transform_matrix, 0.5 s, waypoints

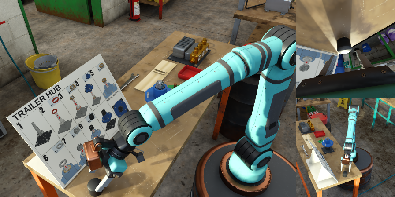R 225 730 922, 14 62 -77, -98 22 0, 64. Base. Camera -230 868 1644, 60 -46 -65, -61 -79 -1
matrix: -0.170 -0.975 0.142 0.225 -0.756 0.222 0.616 0.730 -0.632 -0.003 -0.775 0.922; gripper: 0.064
base: 0.000 0.000 0.000

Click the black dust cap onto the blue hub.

matrix: -0.172 -0.975 0.142 0.228 -0.756 0.223 0.616 0.738 -0.632 -0.002 -0.775 0.883
